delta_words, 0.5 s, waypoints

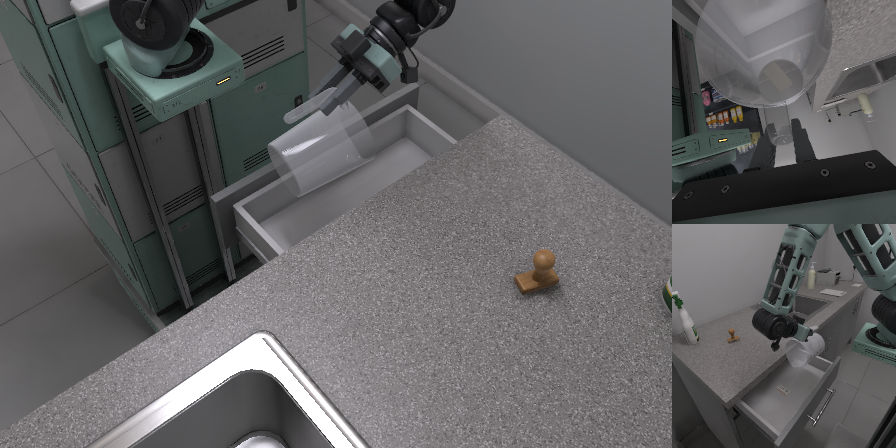R -27 721 828, -71 50 -49, 53 -7 -85, 22. Camera 873, -1 78 63, 100 1 0

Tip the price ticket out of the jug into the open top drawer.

R right 30 down 38 away 18 tipnear 9 ccw 2 tipleft 21 close 10
